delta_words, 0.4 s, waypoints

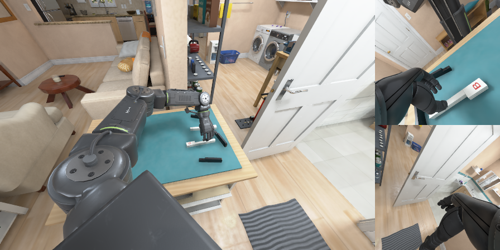R 472 20 119, 0 100 0, 67 0 74, 81, tips 13 -10 103, 18 89 104, 3 90 105, -11 90 102, -24 88 86. L 85 535 426, 0 100 1, -30 -1 95, 25, tips 13 -20 105, 18 -58 105, 3 -58 105, -11 -58 102, -23 -60 92. Base. Head 42 46. Camera 1433, 0 72 69, 100 0 0

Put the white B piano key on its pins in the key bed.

R left 1 tipaway 0 L left 1 down 36 cw 3 close 1t500500500i500500500l500500500 B500500500
